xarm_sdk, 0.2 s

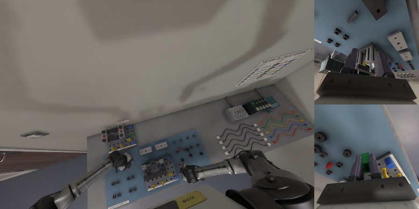R 53 -181 86, 0 0 -100, -88 48 0, 17. L 222 187 133, -27 -21 -94, 61 -79 0, 44. Base. Camera 218 -19 1011, 41 -13 -90, -30 -95 0
right.set_servo_cartesian([52.6, -181.3, 86.1, -179.9, -0.1, -118.8])
right.set_gripper_position(153)
left.set_servo_cartesian([222.3, 187.2, 133.1, 179.9, 20.2, 37.4])
left.set_gripper_position(396)
base.move(0.0, 0.0, 0.0)

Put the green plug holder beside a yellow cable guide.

right.set_servo_cartesian([66.8, -153.2, 88.1, -179.9, -0.1, -108.8])
right.set_gripper_position(0)
left.set_servo_cartesian([233.4, 208.5, 127.4, 180.3, 16.4, 47.1])
base.move(0.0, 0.1, 0.0)
